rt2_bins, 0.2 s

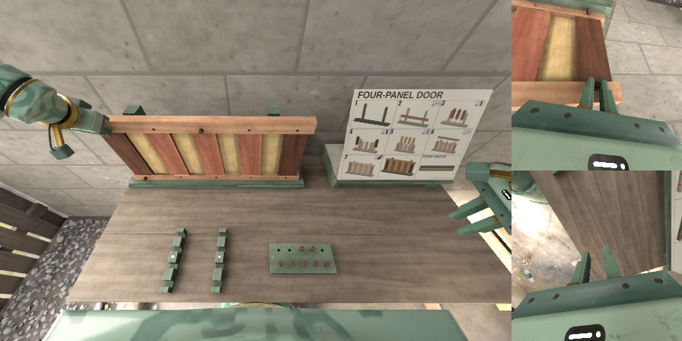R 283 -438 249, 1 0 -100, 98 -19 0, 24. L 539 437 285, 56 18 -81, 1 97 23, 11. Base. Head 0 51. Camera 138 0 605, 63 0 -78, 0 -100 0

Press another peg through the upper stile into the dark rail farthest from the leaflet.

0 128 128 128 128 128 128 199 121 128 128 128 128 128 254 128 128 128 128 128
